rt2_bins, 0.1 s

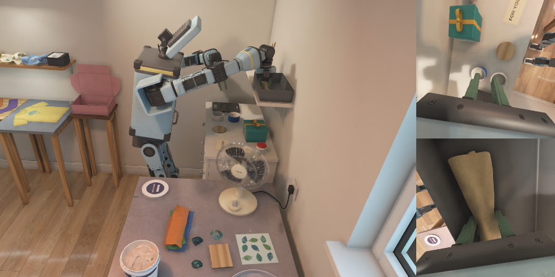R 603 -56 506, 12 -1 -99, 99 -2 12, 44. L 384 203 385, 33 -16 -93, -94 1 -34, 26. Base. Camera 210 -1696 1129, 4 85 -52, 100 -1 6

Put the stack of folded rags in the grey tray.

0 128 128 132 127 125 130 154 128 128 128 128 128 128 195 128 128 128
